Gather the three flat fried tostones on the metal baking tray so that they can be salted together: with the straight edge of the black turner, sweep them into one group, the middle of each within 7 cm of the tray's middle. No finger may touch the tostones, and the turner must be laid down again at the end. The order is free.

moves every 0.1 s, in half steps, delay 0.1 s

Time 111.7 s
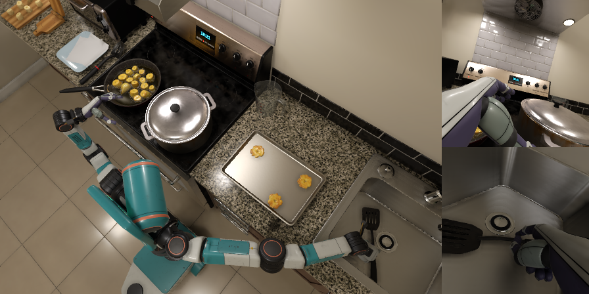C566 R626837277503595531582515444000t533578595i529611615m505529574r492526569l481528565e523780264 L364753411590543489471539413093t515510622i521397619m504395623r487394619l472398598e309825388

R490502501500494506500
R487498501501490507500i500499501
R487498501501490507500
R487496501500490506500i499498501
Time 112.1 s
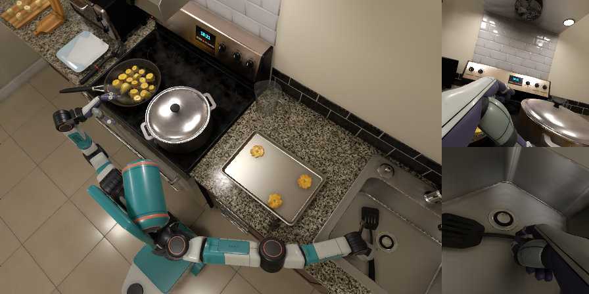C566 R624837278497595531584519449000t533578595i529611615m505529574r492526569l481528565e523779263 L364753411590543489471539413093t515510622i521397619m504395623r487394619l472398598e309825388

R487494501500488506500
R487494501501488507500
R487496503501490507500
R487498503500490506500i500501500
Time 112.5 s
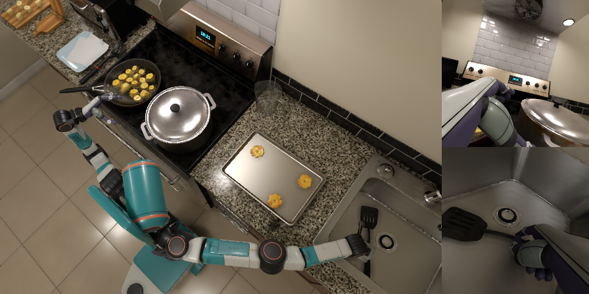C566 R621837278490595530587524456000t533578595i528610616m505529574r492526569l481528565e522779262 L365753411590543489471539413093t515510622i521397619m504395623r487394619l472398598e309825388

R490496501500490506500
hold
Ri500499500
R499500501
